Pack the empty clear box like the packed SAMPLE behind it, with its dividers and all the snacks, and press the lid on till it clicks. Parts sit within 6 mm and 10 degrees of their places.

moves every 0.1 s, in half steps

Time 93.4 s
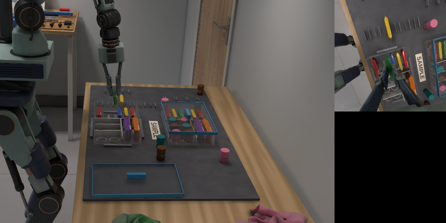C524 R461675678511599502599489513013e418526692

R493504490498500499497
R500500500500500500497
hold
R500500500
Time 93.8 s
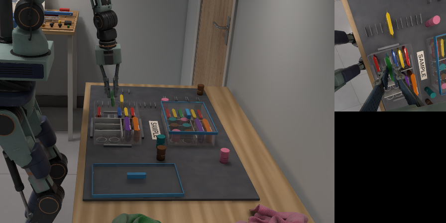C524 R460675677511599501598489513013e418526690

R502504501
R502526499500500500497
R501548498502500501497
R501556498
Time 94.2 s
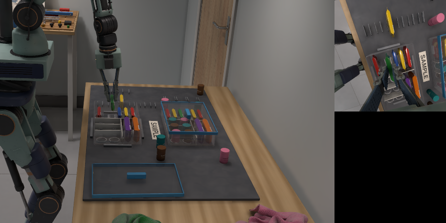C524 R460680677511599502599489513013e424529687

R500554500502498501497
R499544502500498500497
R500530500501500498497
R500518500501500498497
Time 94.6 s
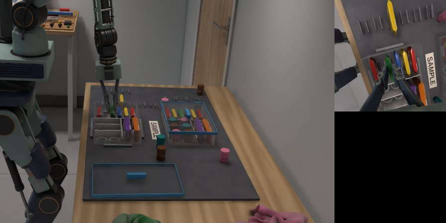C524 R460691676511599502598489513013e434536675

R502514501
hold
hold
hold
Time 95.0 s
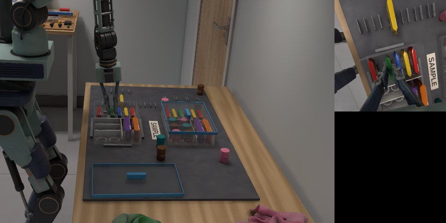C524 R460693677511599502598488514013e435537672

hold
R500500500500500500510
R500500500500500500504
R500498500
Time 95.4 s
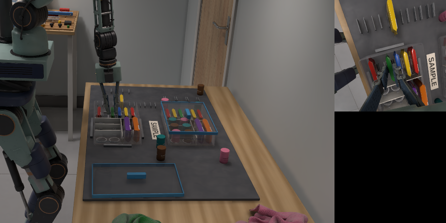C524 R460693677511599502598488514020e435537672

R500488500
R500470500
R501444498
R500428506499502502508
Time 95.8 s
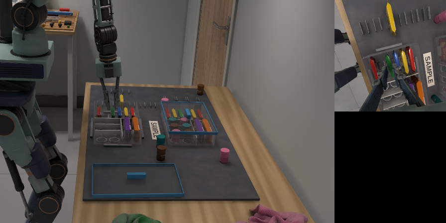C524 R460686676512599503598488514018e429532681

R506446543499502504500
R513478579498502506500
R517496594498504508500
R515500598497504510500
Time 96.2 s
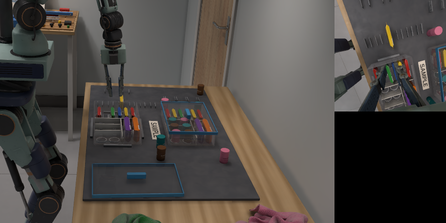C524 R462679688508600502599492512026e421530702

R516504596498502508500
R517510594498502506500e498522564
R512524581500502506500
R510532559501502504500
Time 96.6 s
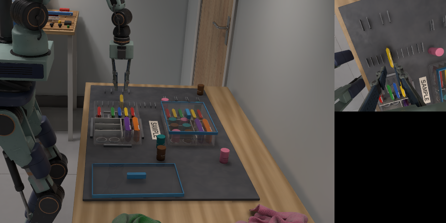C524 R465681711501600500600499510026e422535718

R505522533501502502500
R501508511
hold
hold
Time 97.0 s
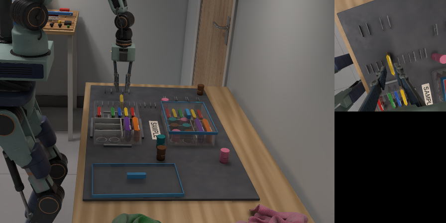C524 R466684715500600500600500509026e424538721

hold
hold
R501520498500498500500
R501542496500494500500
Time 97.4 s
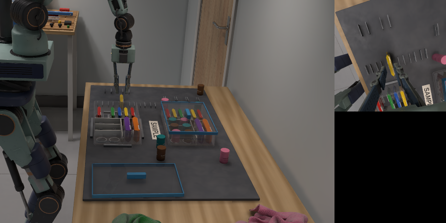C524 R466687715500600500599500510026e425538721

R503546497
R502536499
R500520500
hold
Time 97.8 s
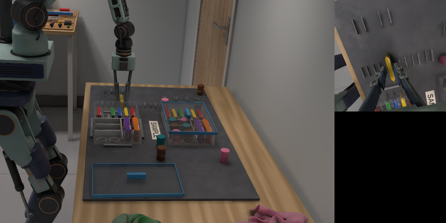C524 R467694714500600500599500512026e432543721

hold
R500500500500500500485
R500500500
hold
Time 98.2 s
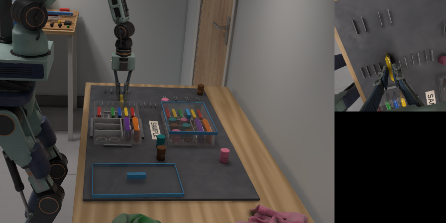C524 R467694714500600500599500512014e432543721

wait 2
R500500500500500500497
R500500500500500500497
R500500500500500500497
R500500500500500500497
R500500500500500500497
R500500500500500500497
R500500500500500500497
R500500500500500500497
R500500500500500500497
R500496500500500500497
R500486500500500500497
R500470500500500500497
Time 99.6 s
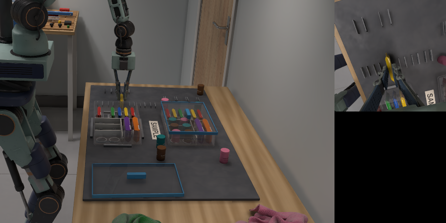C524 R467693714500600500599500512013e431542721

R500438500500500500497
R497412495500500500497
R489422468500500500497
R479444436
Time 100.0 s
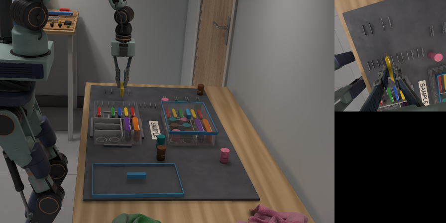C524 R466677712501600500599499512013e418533717

R473468413499498502500
R469488404
R470498402
R471504400
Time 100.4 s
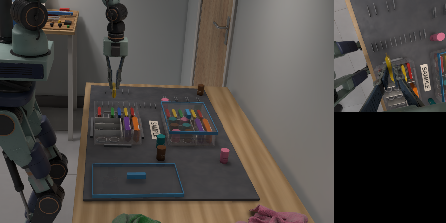C524 R460673694500600501599500513013e416527705

R473512413
R477518429498498501500
R487512459
R496504486
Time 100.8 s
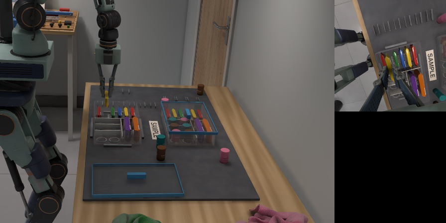C524 R455676676500600501599500513013e420528696

R500500500498500499497
hold
hold
hold
hold
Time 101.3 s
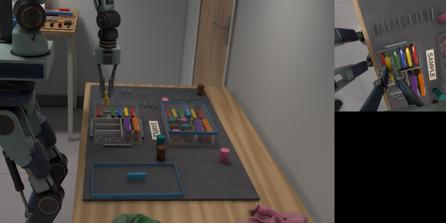C524 R454676676500600500599500514013e420528697

R500524500502500501500
R501550498
R501556498502500501500
R500550500
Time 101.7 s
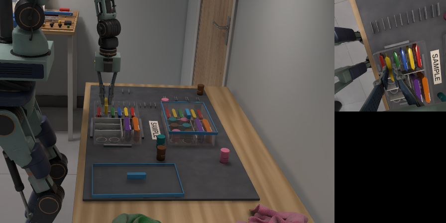C524 R455684675499600501599501513013e429532694

R498536499501500498497
R498526499
R500516500500500500497
R500514500
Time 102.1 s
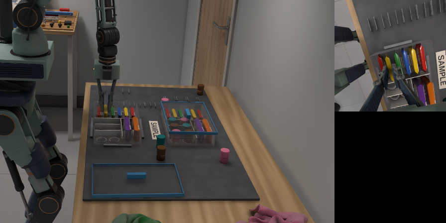C524 R455691675500600501599500514013e435536689

R499514502
R498512501
hold
hold
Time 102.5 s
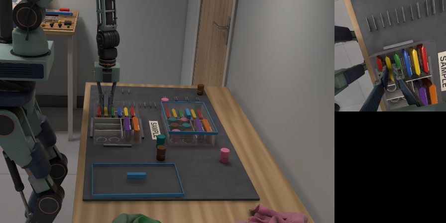C524 R455693676500600501599500513013e437538687

hold
R500500500500500500510
R500500500500500500504
R500494500
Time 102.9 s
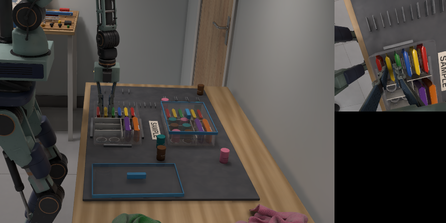C524 R455693676500600501599500513018e437538687

R500480500
R500456500
R500432500
R523436509500498500528
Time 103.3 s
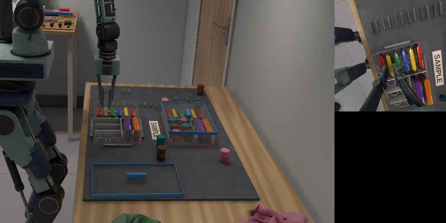C524 R454683675500600501599500514018e428532693

R562466522500496500500
R591490530499494502500
R598498535499494502500
R596498536500492500500
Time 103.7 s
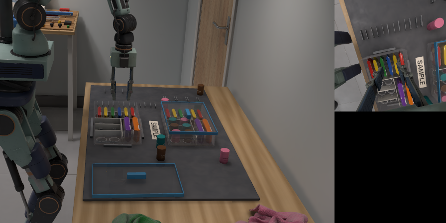C524 R471679681499600501598501517046e430534702

R598500537499492498500
R600500535499492498500
R598500537501492498500
R598500537501492498500
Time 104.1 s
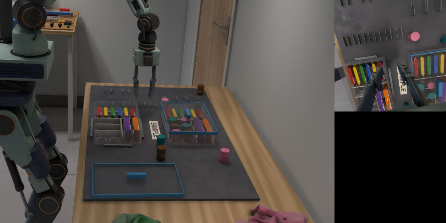C524 R492678689499600500597501524046e438543709

R598502535501494498500
R598500535501494498500
R596500534501492498500e539554517
R596500536501492498500
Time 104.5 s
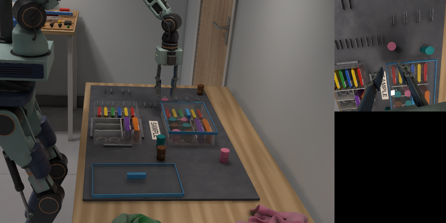C524 R514679697499600500596501529046e447555713

R598502537501492498500
R596504534501492496500
R596506534501494496500
R591514532501494498500
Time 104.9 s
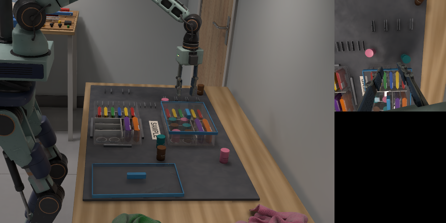C524 R532679704499600500594501534046e457570713

R579528529501494498500
R555528520
R525512507501498496500
hold
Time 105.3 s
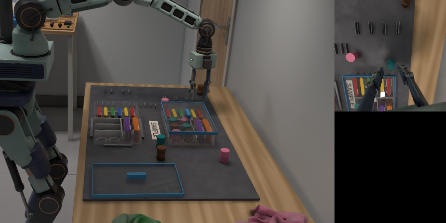C524 R547684709499600500593501537046e464586710

hold
hold
R501510502
R503522505
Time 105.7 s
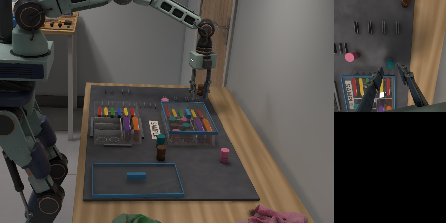C524 R547685709500600500593500537046e464585711

R501532502
R500534500
R500520500
R500508500
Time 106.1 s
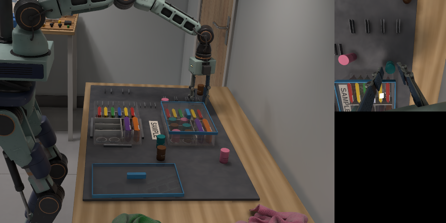C524 R547691710500600500593500537046e465589710

hold
R500500500500498500482
hold
R500500500500500500500
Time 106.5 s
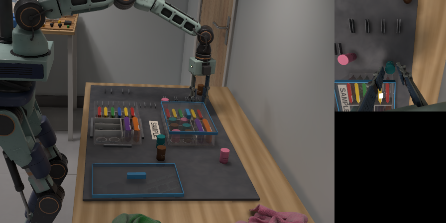C524 R547691710500600500592500538034e465589710

hold
hold
hold
R500486500500500500497
R500468500
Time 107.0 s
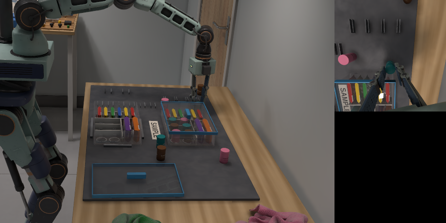C524 R547691710500600500593500538030e465589710

R500436500
R495414496
R470422481500490500500
R440446464500480500500
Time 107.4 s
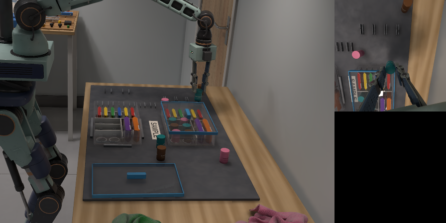C524 R544674708501600500591499541030e460576711

R420470454500476500500
R411484449502472501500e452414494
R407496446501470502500e454426485
R409500447499472502500
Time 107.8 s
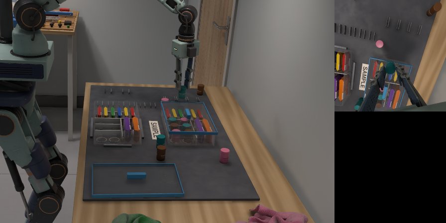C524 R528670698502600502583498556030e450556709

R411500447499472502500
R410500445499470502500
R409500447501472502500
R411500447501472502500
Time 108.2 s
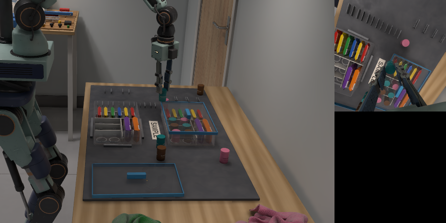C524 R506670685502600502566497575030e440543701

R409500447499472502500
R409500447500472500500
R411500449502472501500
R411500447501472502500
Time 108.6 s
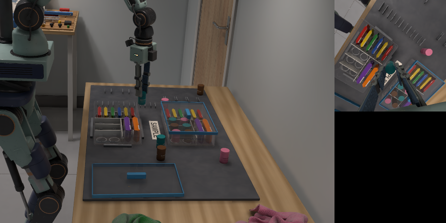C524 R486670674502600504548496587030e431533691

R413500448499472502500
R411500449499470502500
R409502447502470501500
R411504447502472501500
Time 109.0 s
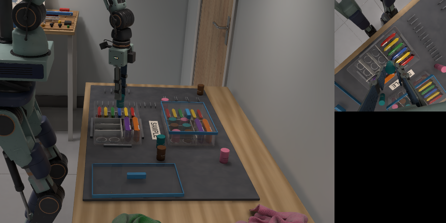C524 R469670664502600504530495595030e421528681

R422512454499476502500
R435516465499478502500
R462512479
R488504490
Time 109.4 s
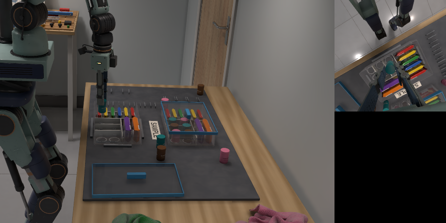C524 R452673654501600505513495599030e417526675

hold
hold
R500500500
hold
